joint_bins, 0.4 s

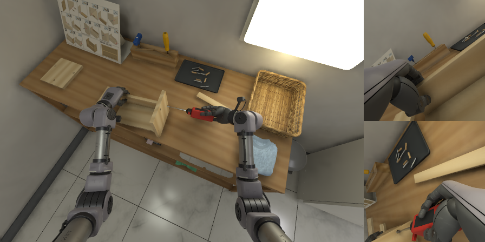R joints 15 1 92 47 -74 80, 578 -100 863, 15 98 -9, 57 -16 -81, 22, tips -5 23 121, 21 47 118, 5 73 124, -14 78 122, -33 72 109. L joints 19 10 84 31 -43 -24, 657 286 835, 42 -12 -90, -87 24 -43, 8, tips 15 -39 122, 22 -63 126, 5 -62 127, -12 -65 122, -30 -56 109. Torso joints 438. Base. Head 0 66. Camera 219 0 1528, 41 0 -91, 0 -100 0

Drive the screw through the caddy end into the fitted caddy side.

130 128 127 129 125 134 18 129 128 129 128 128 128 128 128 128 128 128 128 128 128 128 128 128 128 128 128 128 0 128 129 129 128 128 128 128 128 128 128 128 128 128 128 128 128 128 128 128 128 128
